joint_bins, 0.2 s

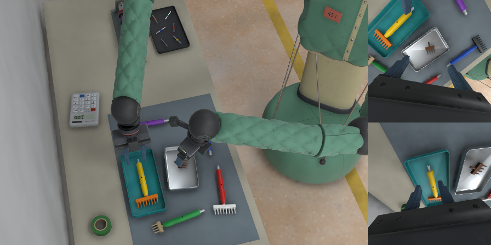R joints -54 138 32 82 130 -51 -24, 925 -436 70, 19 17 -97, -64 76 0, 41. L joints 83 -1 -69 66 -96 94 -39, 856 -275 125, -6 -25 -97, -97 25 0, 96. Torso joints 555. Camera 1620 117 1555, -49 -26 -83, -44 90 -2

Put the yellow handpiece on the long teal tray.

132 127 129 122 132 119 122 94 128 128 128 128 128 128 128 223 128
